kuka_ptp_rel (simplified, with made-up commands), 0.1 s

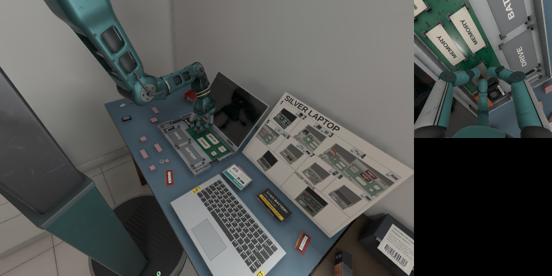R joints 7 13 74 -36 -88 -104, 410 -96 832, -18 7 -98, -9 99 9, 16, tips 0 -15 151, 16 9 152, -13 8 151. Torso joints 806. Base. Camera -140 -401 1419, 63 29 -72, 49 -87 8

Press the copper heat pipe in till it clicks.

PTP_REL {A1 0.09, A2 -0.61, A3 2.53, A4 0.01, A5 -1.46, A6 -1.16}
GRIP(26.8)
SET_index({index_x 1.2, index_y 0.1, index_z 1.0})
SET_middle({middle_x -1.0, middle_y 0.0, middle_z 0.3})
